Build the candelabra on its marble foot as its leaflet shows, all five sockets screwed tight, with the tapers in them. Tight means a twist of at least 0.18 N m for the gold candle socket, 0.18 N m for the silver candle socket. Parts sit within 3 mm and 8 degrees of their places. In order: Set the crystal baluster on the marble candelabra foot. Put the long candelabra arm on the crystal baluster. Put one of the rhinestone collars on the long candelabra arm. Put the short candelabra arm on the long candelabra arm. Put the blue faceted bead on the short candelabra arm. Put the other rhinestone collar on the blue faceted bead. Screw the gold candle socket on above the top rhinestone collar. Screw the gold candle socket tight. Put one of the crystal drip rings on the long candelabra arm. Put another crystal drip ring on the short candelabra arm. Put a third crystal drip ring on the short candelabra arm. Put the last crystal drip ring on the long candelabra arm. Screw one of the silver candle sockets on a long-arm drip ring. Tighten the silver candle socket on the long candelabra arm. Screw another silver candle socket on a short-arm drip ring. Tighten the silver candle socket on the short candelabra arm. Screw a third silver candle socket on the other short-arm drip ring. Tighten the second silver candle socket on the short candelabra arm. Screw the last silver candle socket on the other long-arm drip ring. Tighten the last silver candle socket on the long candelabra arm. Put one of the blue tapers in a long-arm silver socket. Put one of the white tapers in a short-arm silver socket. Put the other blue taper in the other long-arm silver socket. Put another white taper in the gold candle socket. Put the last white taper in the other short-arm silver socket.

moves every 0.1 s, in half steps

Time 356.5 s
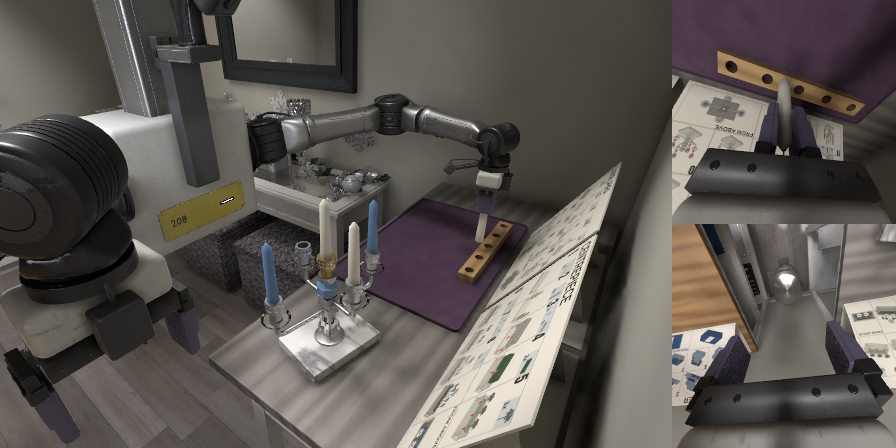C529 R453570308500600500563500578094e376551309 L591612465500600500549500587016e539564529

L416460456501504502500
L415458454
L415458454501504502500
L415460454
L415460454500504500500
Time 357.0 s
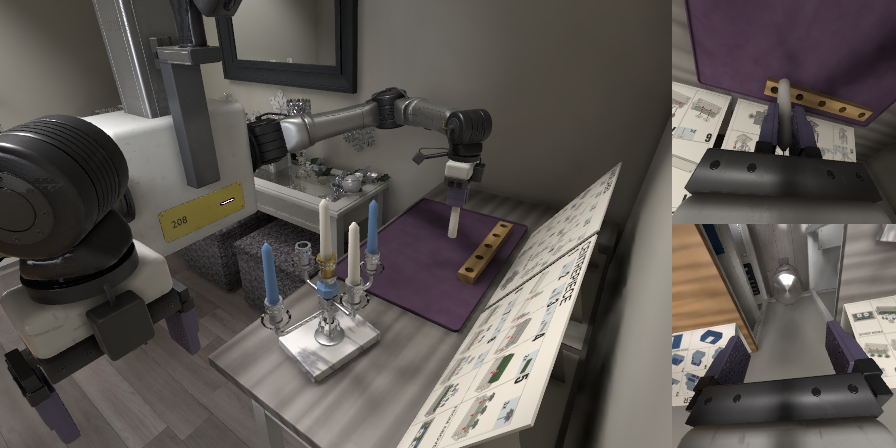C529 R453570308500600500563500578094e376551309 L568601453500600500552499586016e539561529

L415458454e504472482
L415458454499504503500
L415458454499504503500
L415458454501504502500
L415458454501504502500
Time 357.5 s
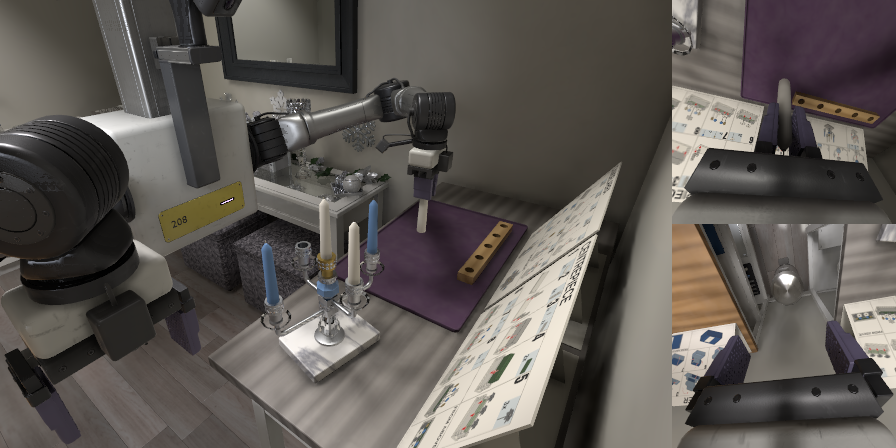C529 R453570308500600500563500578094e376551309 L545589441500600500555500584016e540554522

L415458452500504500500
L415460454500504500500e504460447
L415460454e503458444
L415462452499504503500e501458438
L413468453e498458435
